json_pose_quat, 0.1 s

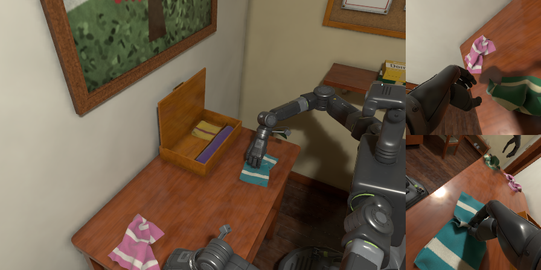R 478 -101 15, 1 0 -100, -3 100 0, 0, tips 14 35 125, 19 51 126, 5 50 126, -13 47 122, -28 49 109. L 491 529 107, 0 0 -100, -100 0 0, 33, tips 15 -22 125, 21 -71 125, 4 -71 125, -13 -71 122, -28 -73 109. Camera 237 894 982, 37 -69 -62, -88 -47 0
{"right": {"position": [0.478, -0.101, 0.015], "rotation": [0.004, -0.016, 1.000, -0.002], "gripper": 0.000, "thumb": [0.014, 0.035, 0.125], "index": [0.019, 0.051, 0.126], "middle": [0.005, 0.050, 0.126], "ring": [-0.013, 0.047, 0.122], "little": [-0.028, 0.049, 0.109]}, "left": {"position": [0.491, 0.529, 0.107], "rotation": [0.001, 0.706, -0.708, 0.001], "gripper": 0.033, "thumb": [0.015, -0.022, 0.125], "index": [0.021, -0.071, 0.125], "middle": [0.004, -0.071, 0.125], "ring": [-0.013, -0.071, 0.122], "little": [-0.028, -0.073, 0.109]}}

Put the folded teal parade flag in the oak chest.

{"right": {"position": [0.479, -0.102, 0.025], "rotation": [0.001, -0.016, 1.000, -0.002], "thumb": [0.017, 0.060, 0.115], "index": [0.019, 0.037, 0.120], "middle": [0.005, 0.043, 0.122], "little": [-0.028, 0.050, 0.109]}, "left": {"position": [0.492, 0.529, 0.106], "rotation": [0.002, 0.706, -0.708, 0.001], "gripper": 0.034}}
